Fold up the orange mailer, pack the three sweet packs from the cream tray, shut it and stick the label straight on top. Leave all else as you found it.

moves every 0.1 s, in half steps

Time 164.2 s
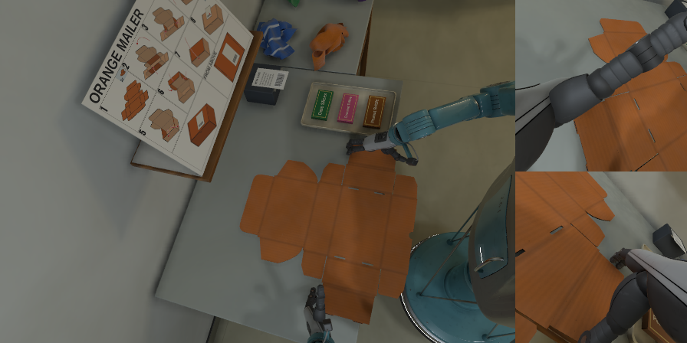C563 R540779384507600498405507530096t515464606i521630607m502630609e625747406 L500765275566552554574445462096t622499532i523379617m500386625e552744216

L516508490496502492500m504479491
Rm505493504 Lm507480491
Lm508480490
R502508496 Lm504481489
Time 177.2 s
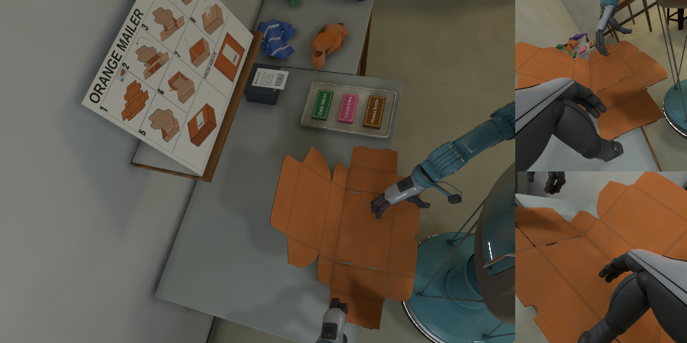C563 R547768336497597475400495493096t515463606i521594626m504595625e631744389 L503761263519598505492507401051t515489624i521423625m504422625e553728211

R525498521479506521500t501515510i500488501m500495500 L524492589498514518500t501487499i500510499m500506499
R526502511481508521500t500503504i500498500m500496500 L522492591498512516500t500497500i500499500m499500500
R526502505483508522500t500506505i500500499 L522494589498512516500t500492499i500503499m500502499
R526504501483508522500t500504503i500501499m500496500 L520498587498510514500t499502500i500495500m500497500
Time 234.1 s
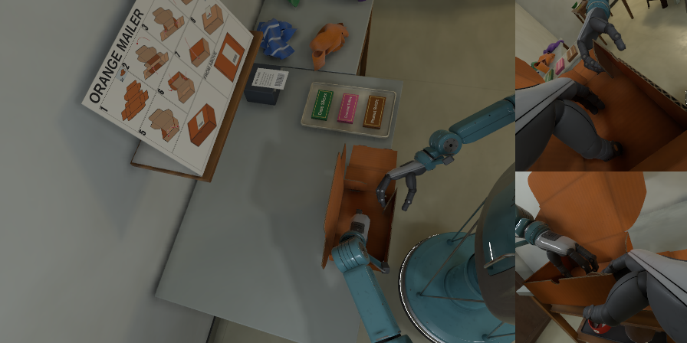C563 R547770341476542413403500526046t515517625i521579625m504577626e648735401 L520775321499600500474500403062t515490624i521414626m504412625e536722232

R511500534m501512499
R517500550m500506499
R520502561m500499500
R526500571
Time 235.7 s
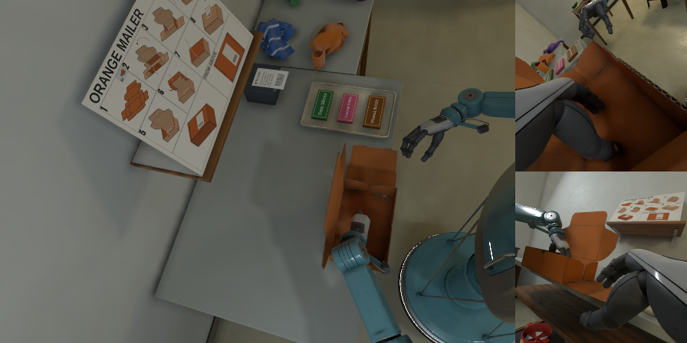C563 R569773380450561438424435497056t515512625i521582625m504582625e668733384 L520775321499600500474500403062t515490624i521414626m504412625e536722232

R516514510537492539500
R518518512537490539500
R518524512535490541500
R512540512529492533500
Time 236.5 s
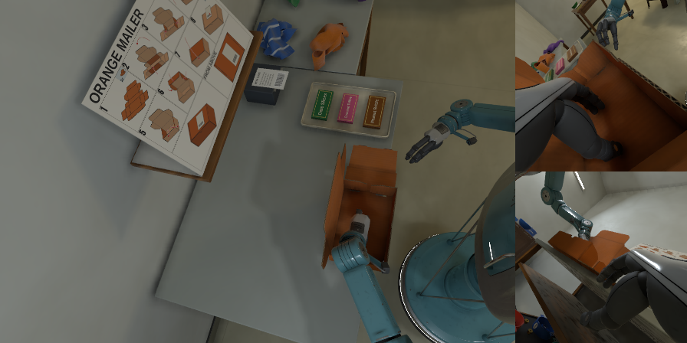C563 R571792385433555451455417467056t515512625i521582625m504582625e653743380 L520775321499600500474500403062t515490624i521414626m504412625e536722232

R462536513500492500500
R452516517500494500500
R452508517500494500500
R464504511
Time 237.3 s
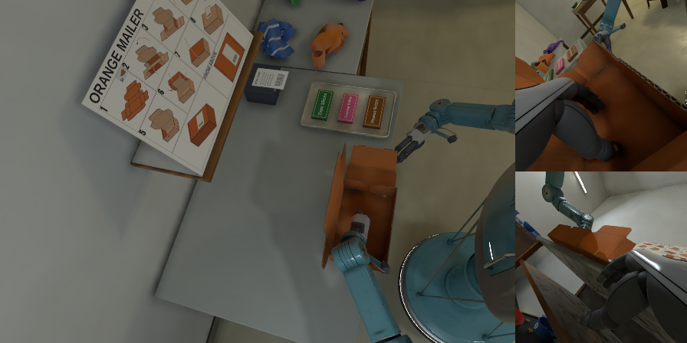C563 R561796389435555447458416465056t515512625i521582625m504582625e636745387 L520775321499600500474500403062t515490624i521414626m504412625e536722232

R498476498496496504500
R494454494494494508500e520496503
R492442492492494510500
R492440492492494510500
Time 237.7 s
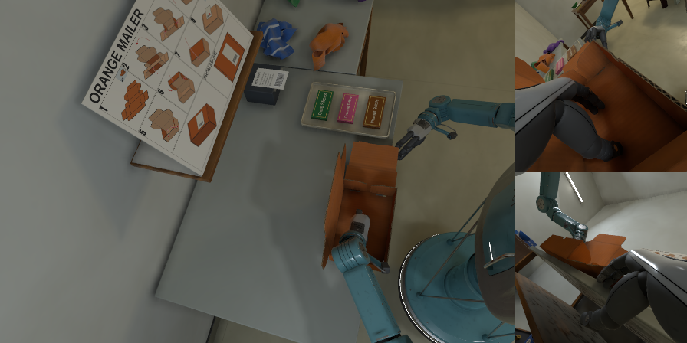C563 R560785387435548442464413468055t515512625i521582625m504582625e639744388 L520775321499600500474500403062t515490624i521414626m504412625e536722232

R486440488494494508500
R480442483494494506500
R479442481496492504500
R479444477498488502500
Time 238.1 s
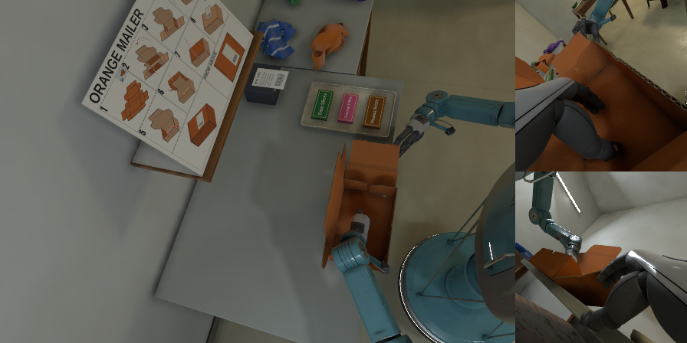C563 R556773383437544437469410469055t515512625i521582625m504581625e642744386 L520775321499600500474500403062t515490624i521414626m504412625e536722232

R479448471502482498500
R477450467506476496500
R475452465508472494500
R471456463508470494500e471490535
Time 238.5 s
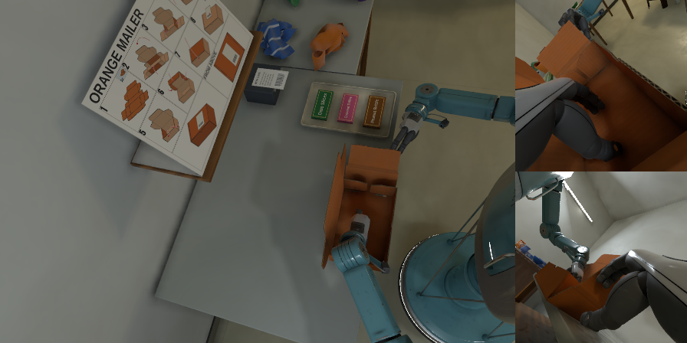C563 R552762376450549428472413459055t515512625i521581625m504582625e640743390 L520775321499600500474500403062t515490624i521414626m504412625e536722232

R463464461508470494500e455490535
R455474459510470494500
R451480459508470496500i499502501
R451484459508472496500
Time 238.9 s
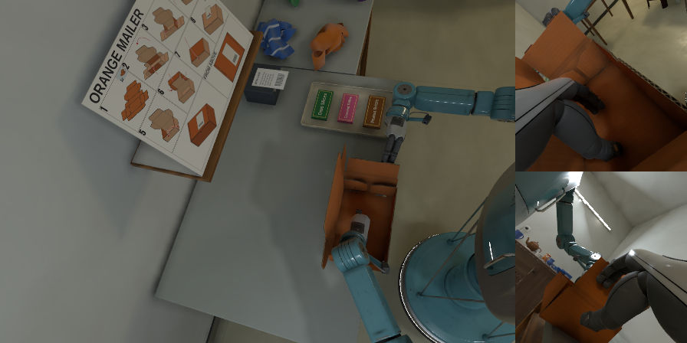C563 R544757367469555423480417448055t515512625i521581626m504582625e628741396 L520775321499600500474500403062t515490624i521414626m504412625e536722232

R451494459506478496500
R451506457504486498500
R453514457504494498500
R459518459508496498500
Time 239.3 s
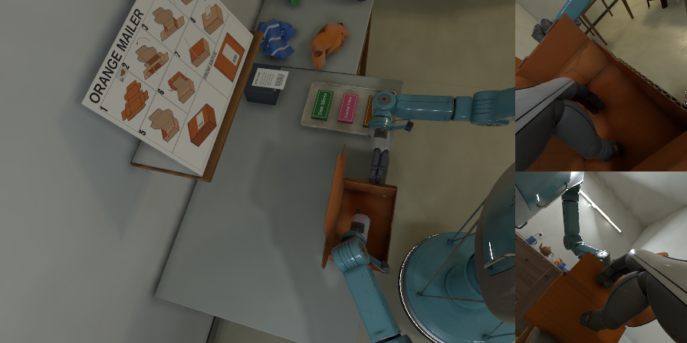C563 R534758358478559422484419444055t515512625i521582626m504582625e614741395 L520775321499600500474500403062t515490624i521414626m504412625e536722232

R469518465520498495500
R477518471532500491500i500501499
R487518478538502489500i501500500
R490516482538502489500
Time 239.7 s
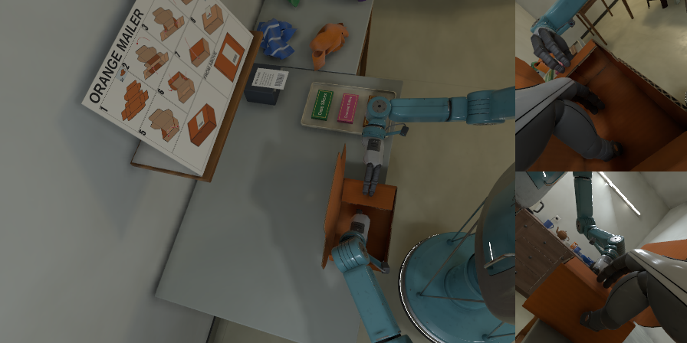C563 R531762353482576438479435427056t515512625i521583626m504582625e610739395 L520775321499600500474500403062t515490624i521414626m504412625e536722232

R494516484538500489500i500499500
R494516486538500489500
R494514486536500489500
R494514486536500489500
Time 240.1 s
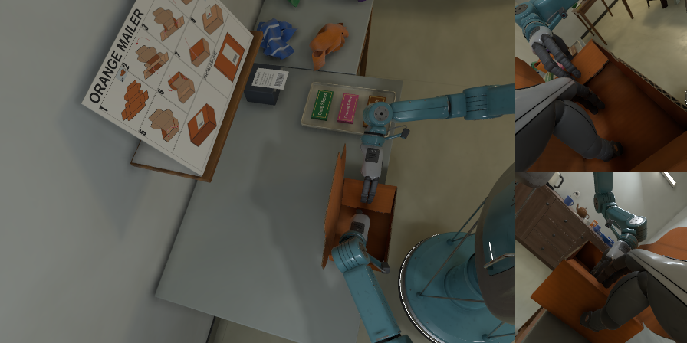C563 R530765351488590458476456414056t515512625i521582625m504582625e608737398 L520775321499600500474500403062t515490624i521414626m504412625e536722232

R494514488538500489500
R496512490534500489500
R498508494522500493500
R498504498508500498500m500499501
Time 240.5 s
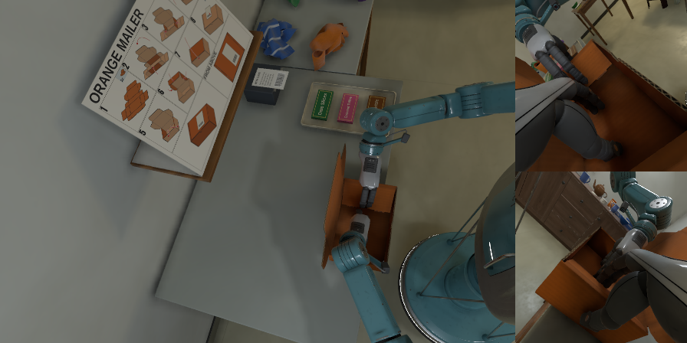C563 R530768350494598480473480406056t515511625i521582625m504582625e603735399 L520775321499600500474500403062t515490624i521414626m504412625e536722232

hold
hold
R498508500512500496500t501507499i500495499m500497499
R500514498526500493500i500495500
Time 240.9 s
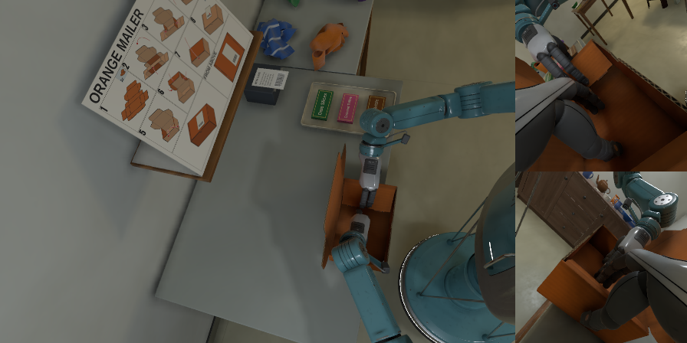C563 R530769350496599486473486405052t515514624i521580625m504581625e603735399 L520775321499600500474500403062t515490624i521414626m504412625e536722232

R500516498530500491500t500507499i500495500m500497499
R500516500530500489500t500506500i500496500m500497500
R498514502530500491500t500506500i500496500m500497500
R498512502528500493500m500497500
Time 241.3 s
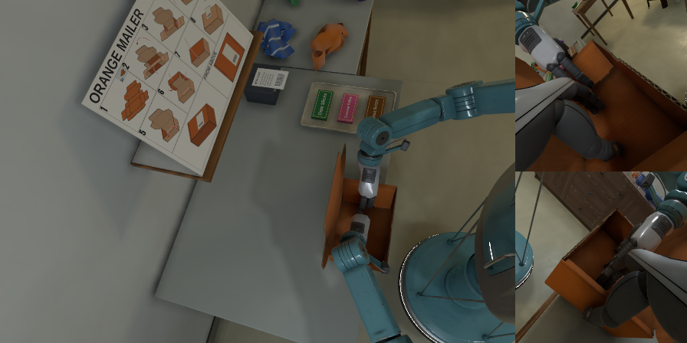C563 R530771351502600509473509404042t515519624i521575625m504577625e597732398 L520775321499600500474500403062t515490624i521413626m504412625e536722232

R500512502526500493500t500504500i500496500m500497500
R500512502522500493500t500504500i500496500m500498500
R498508504514500494500t500504500i500496500m500498500
R500502506t500504500i500496500m500498500
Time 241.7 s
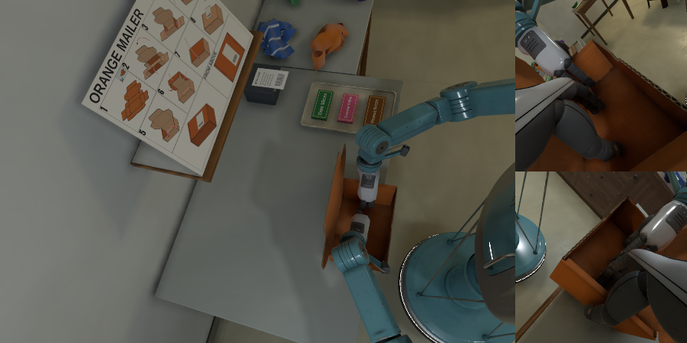C563 R530773352506598521474522406034t515524624i521572625m504573625e593731397 L520775321499600500474500403063t515490624i521413626m504412625e536722232

R502500508t500504500m500497500
R502500508t500504499i500496499m500497500
R500500506t500504499i500495499m500496500
R500498508i500494499
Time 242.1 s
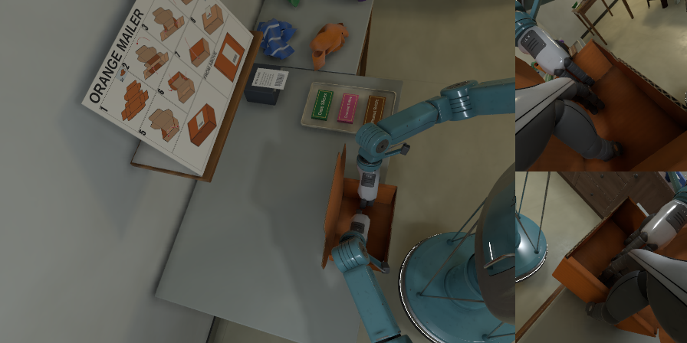C563 R531772353506597522474522406029t516528623i521571625m504572625e593731398 L520775321499600500474500403063t515490624i521412626m504412625e536722232

R502498510
R502500510
hold
R500500508
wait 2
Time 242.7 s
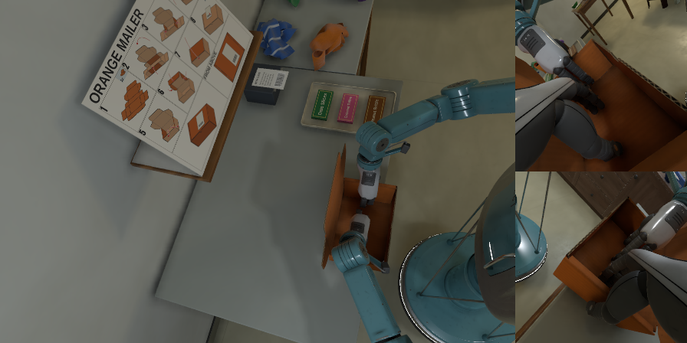C563 R531772354506598521474522406028t516529623i521572626m504573626e594731398 L520775321499600500474500403063t515490624i521412626m504412625e536722232

hold
Ri500494499
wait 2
R500500500500500500500 L500500500500500500500
hold
R500500500t500502500i500495499m500496499
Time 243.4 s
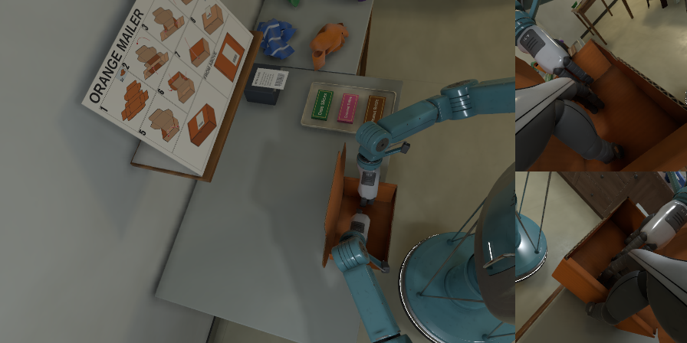C563 R531772354506598521474522406027t515528623i521569625m504570625e594731398 L520775321499600500474500403068t515494625i521412626m504411625e536722232

Rt500505499i500496499
Rt501507499i500495500
R500500502t501508498i500495499 L498504500t500501500i500499500
R500500504t501509498i500494499m500497499 L500512498
R500502506500500498500t501510497i499492498m500496499 L500518494498500498500
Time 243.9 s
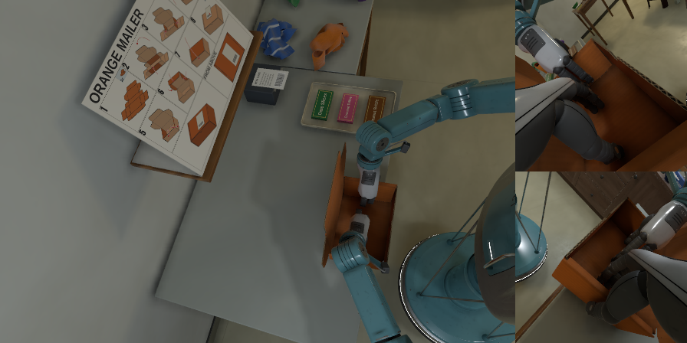C563 R531772354505598521474522406025t516529623i521569625m504569625e594731398 L520775321499600501474500403069t515495624i521411626m504411625e536722232

Rt501511497m500495499 Lt500501500
Rt501511497i499491498 L500518494t501502500m500500501
Rt501512497i500490498m500494499
Rt501513496i500489497
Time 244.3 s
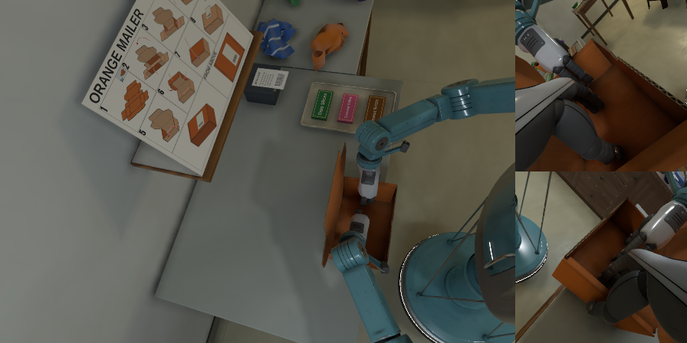C563 R531772354506598521474522406024t516530623i521568625m504570625e594731398 L519775321500600500474500403069t515494624i521411625m504410625e536722232

R498502500t501509498i500493498m500496499 Lt501503500
R496504492t500502500i500499500m500499500
R494506486t500501500i500501500m500501500
Rt500501499m500501500
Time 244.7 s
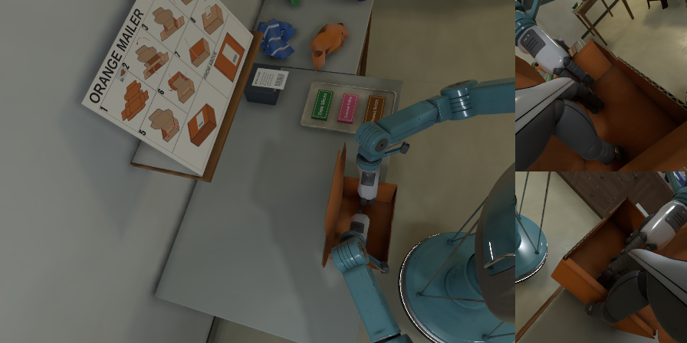C563 R531772353506598521474522406027t515526624i521568625m504569625e593731398 L520775321500600501474500403069t515495624i521411625m504411625e536722232

R496504492
Rt500505499 Lt501503500
R498502496t500501500
Rt500506499i500497499m500498499 Lm500499501
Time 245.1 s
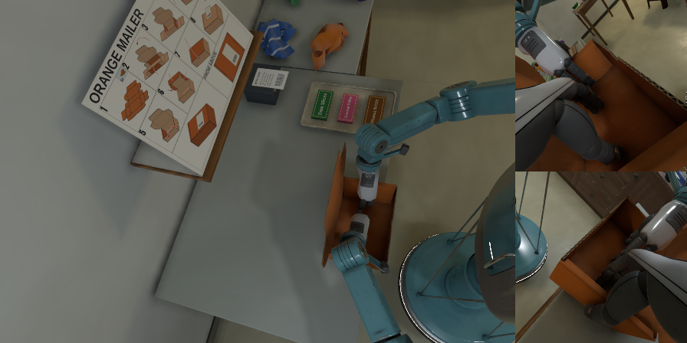C563 R530772353506597521474522406031t515523624i521569625m504570625e593731397 L519775321500600501474500403069t515495624i521411626m504411625e536722232

Rt500511498i500494499m500497499
Rt501520495i499489497m500495498
R500500500t503532489i499483495m500491497 Lm500498501
R500500502t504539484i499479492m500489496
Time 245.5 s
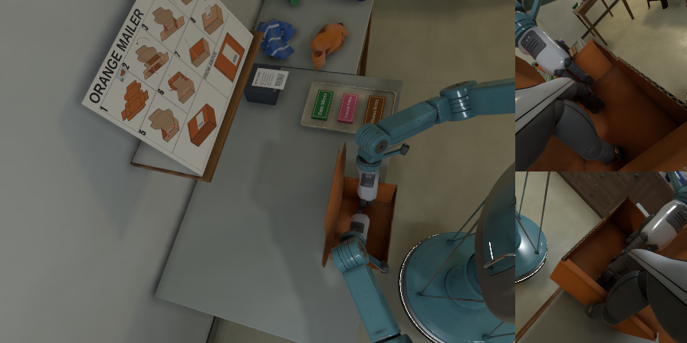C563 R531772353506597522474523406024t515527624i521565624m504566624e593731397 L519775321500600501474500403069t515496624i521411626m504412625e536722232

R500500502 Lt501503500
R500498502t504535484i499479492m500489496 Lm500497501
R498496500t504531486i499481493m500491498
R498496498i500483493 Lm500494501
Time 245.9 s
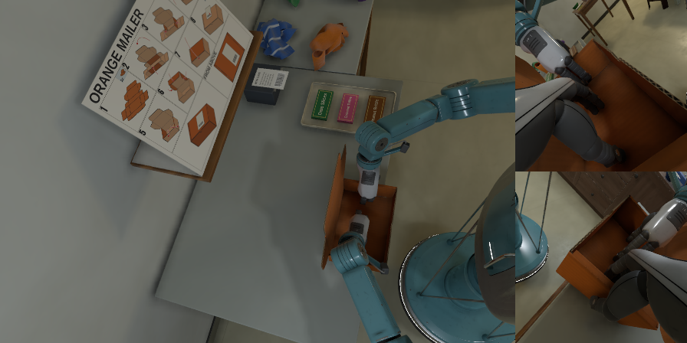C563 R531772355507597521474522406005t515538621i520557623m504558622e594731398 L519775321500600501474501403071t515499624i521411626m504413625e536722232

R498496500t504528486i500482492m501493498 Lt501499500
Rt504530485i499480491m501491496 Lt501498500m500494501
Rm501490496 Li500499500m500493502
Lt501497501
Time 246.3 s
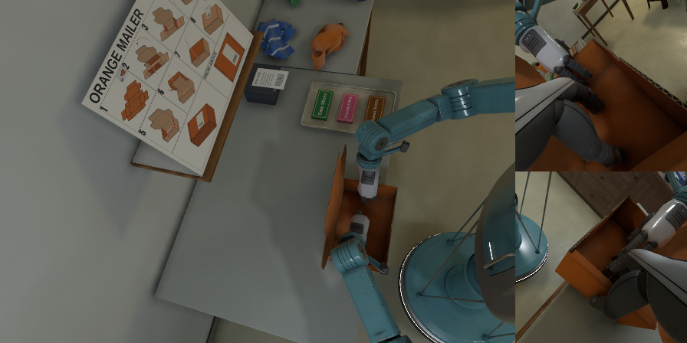C563 R531772355506598521474522406004t517538622i526556623m505557623e594731398 L519775321500600501474501403072t515498624i521411625m505412625e536722232

L502518496498500500500
Lm499493501
L502518498t501497500
Lm499492501
Lt501496500
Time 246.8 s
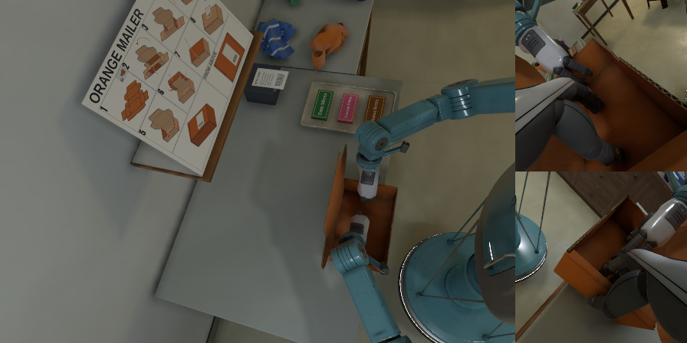C563 R531772354506598521473522406004t518537623i528555623m505556623e594731398 L519775320499600501474501403071t515497624i521410626m505412625e536722232

hold
R502500502498498500500 L502506498t501501501i500496500m498487501
R502504504486500504500 L502474500t501508501i500490500m498480500
R500506504476500505500t502532483m500491495 L502436502t501515499i500487500m498473498
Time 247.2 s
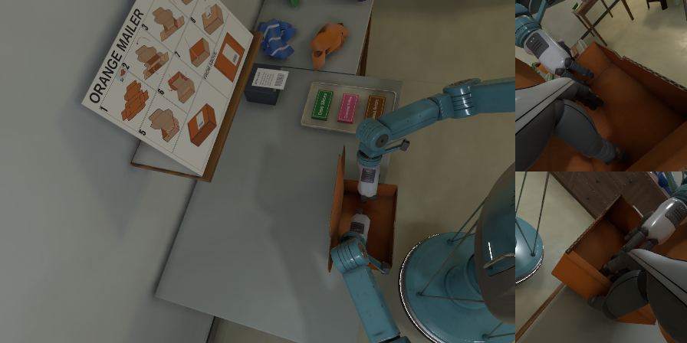C563 R531772355504599514472515405003t517537623i528555623m505557623e595731399 L520772320500600500474500403088t516502625i521403626m503396626e536722231

R502508504476500505500 L500412502t500513498i500489499m500488499
R494508506482500506500 L494412498500502500500t499507498i500494499m501500500
R476504511490502502500 L480424493m501507500
R458502517t503531484i491481490m499489494 L464442487498502498500m501505500
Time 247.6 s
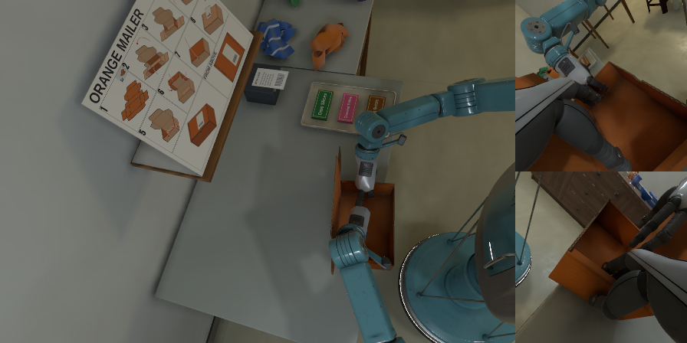C563 R527772356501600503471503404003t517539622i528555623m506559623e598732400 L517754319500600500473500404096t515512623i521395624m504392625e531715230

R447502519500502500500 L447468479
R445504519500504500500t505530485m500486493 L437488474498502500500
R447504519500504500500 L433496472498500502500
R447502519500504500500i496481491 L431498472496500502500
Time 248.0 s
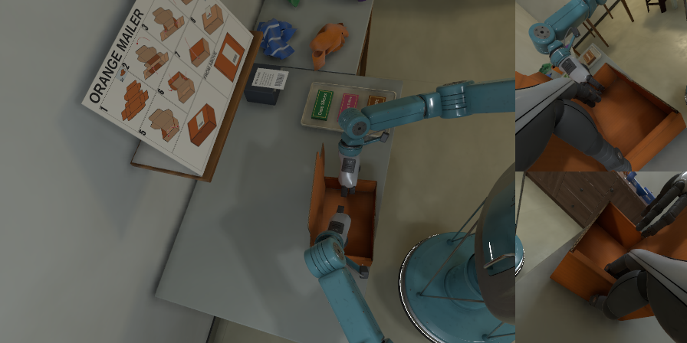C563 R516772360501600503469503405003t516539622i524556624m506559623e589729397 L504751314500600499473499404096t515512623i521394624m504393625e528711230

R447504519502504500500 L431498474
R447504519502504500500 L431498474498502500500
R447504519500504500500 L431498472
R454504517500504502500 L441498476498502502500
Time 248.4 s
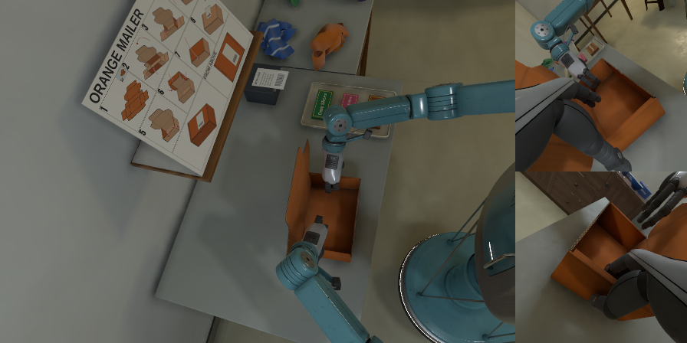C563 R506772363502600503467503406003t516539622i524556624m506559623e580723394 L491750308500600498472498404096t515512623i521394624m504393625e526707233

R472504511t506528486i496480490m499485492 L466500487498500502500
R492504504502502500500
hold
hold
hold
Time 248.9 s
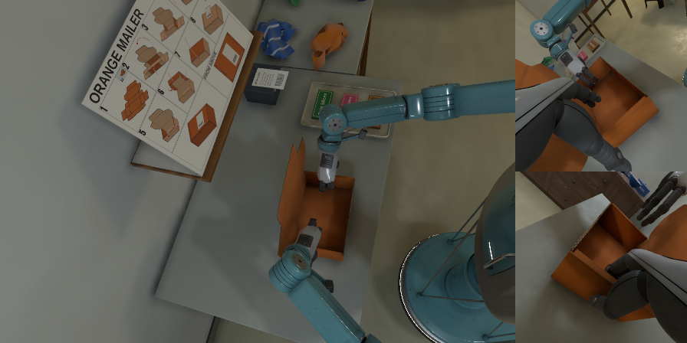C563 R503772364501600503466504406004t516539622i523556624m505558623e577722392 L487750307499600497471497404096t515512623i521394624m504393625e525706234

Lt507503499i500495498m500495500
Ri497481491m500485491 Lt517514494i502489495m500483495
Lt515519490i502492496m500480493
Lt514516490i502492496m500480491
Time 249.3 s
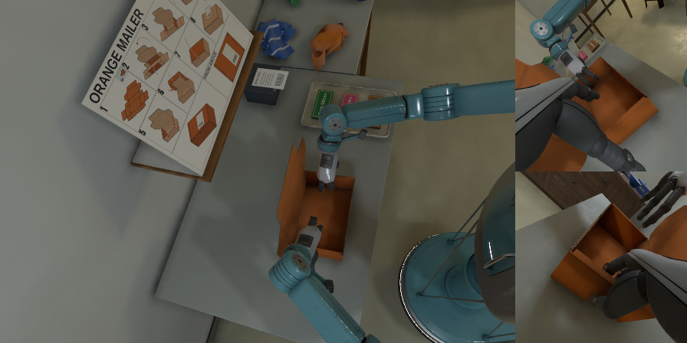C563 R503772364501600503466504406003t517538623i527555624m502558623e577722392 L487750307499600497472497404096t531527616i523388622m504375620e525706234

R502504502i493480489m503484490 Lt515509492i502492496m500481490
Lm500486492
Lt512501497i501492496m500490494
Ri497481491m504484490 L498500500t512500496i501492495m500492495
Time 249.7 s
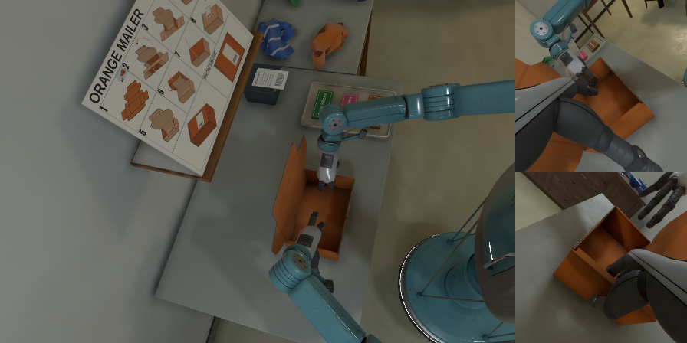C563 R503772364501600503466504406003t516538622i522556624m501557622e577721392 L487750307499600497472497404096t547530611i524380617m504357610e525706234

Li501492495m500494496
Lt505502497i501493495m500494496
Ri499482492m504483490 Li501493494m500495496
Li500493494m500495496
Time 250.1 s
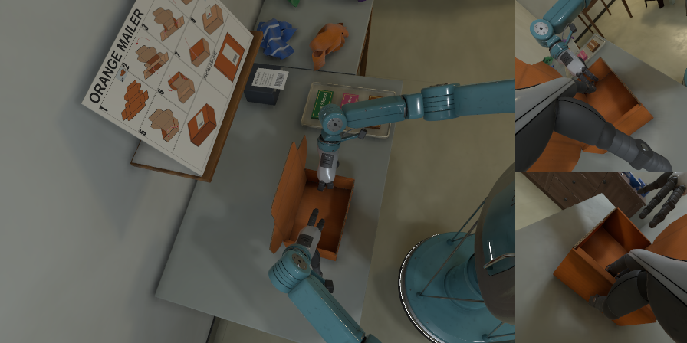C563 R503772364501600503466504406003t517538623i524556624m503557622e577721392 L486750307499600497472497404096t554530609i525372612m504350605e525706235

Rt505511496i498498498m501499498 Li500493494m500496497
Rt512475501i498510500m497509498 Li500493494
Rt511463502i497511500m497510499 Li501493494
Rt511462501i497520503m496518505 Li501493494
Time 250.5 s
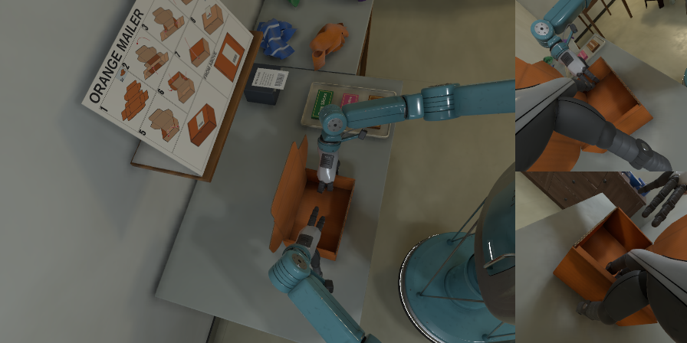C563 R503773364502600503466504406038t528512625i523566624m501565621e577722392 L486750307499600497472497404096t554530609i526366607m504346602e525706235

Rt511470497i498520502m500519505 Li501493493m500500499
Rt512477495i500520501m502520504 Li501494493
Rt511481494i502521499m504521502 Li501494493m500498498
Rt510482491i502520497m503521500 Li501494493m500496495
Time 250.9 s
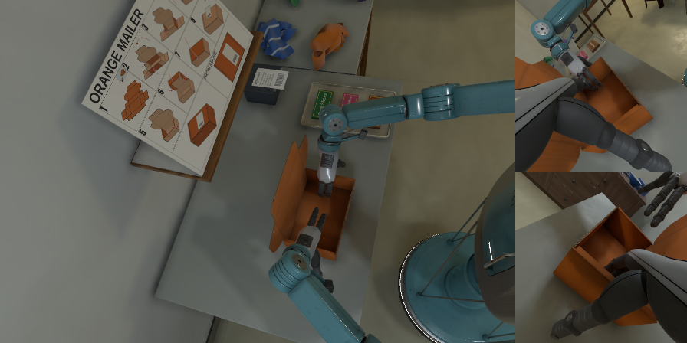C563 R503773364501600503466504406095t542483619i522593626m503592627e577722392 L486750307499600497472497404096t554530609i526361602m504347603e525706235

Rt514483487i502520495m502521498 Li501494493
Ri502520493m501521496 Li500495493m500498497
Ri502519492m500521494 Li500496495
Ri501519491m500520493
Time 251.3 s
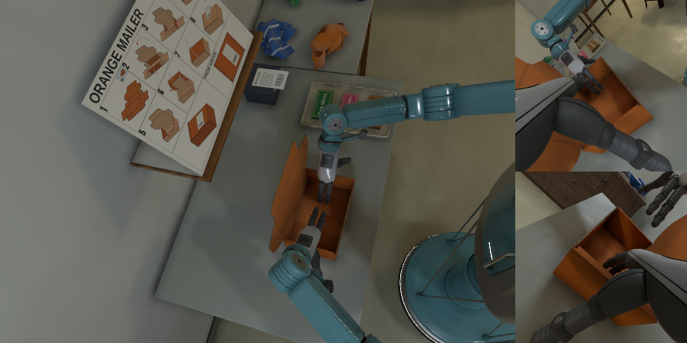C563 R503773364501600503466504406096t554468608i525618618m504619622e577722392 L486750307499600497472497404096t554530609i527356597m504347603e525706235

Ri501517490m500520491
Ri501512491m500518490
Ri501507494m500514492 Li500499499
R500498498i501507494m500510494
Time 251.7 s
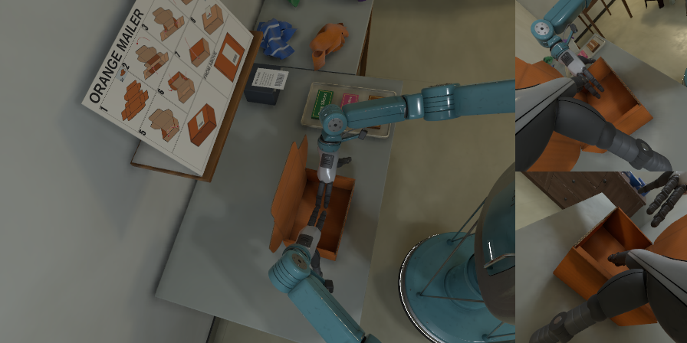C563 R503773364501600503466504406096t554468608i526632609m504641611e577722392 L486750307499600497472497404096t554530609i527355596m504347603e525706235

Ri501507494m500507496
Ri501507493m500507495
Ri501506493m500506495
Ri500506493m500506495
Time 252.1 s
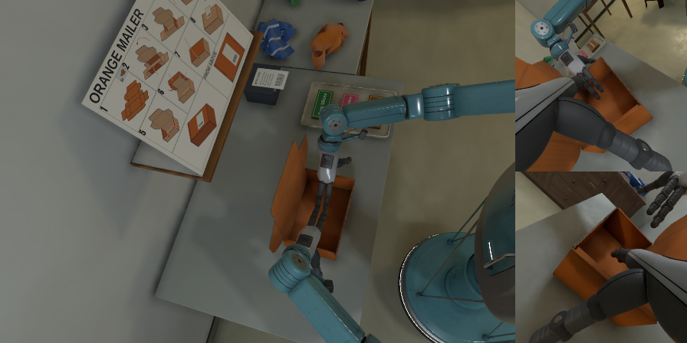C563 R503772364501600503466504406096t554468608i527640601m504650605e577722392 L486750307499600497472497404096t554530609i527355595m504347603e525706235

Ri500504495m500504496
R502502502 L498518500500502500500
R506506506 L496550500
R510508508 L496572502500504500500
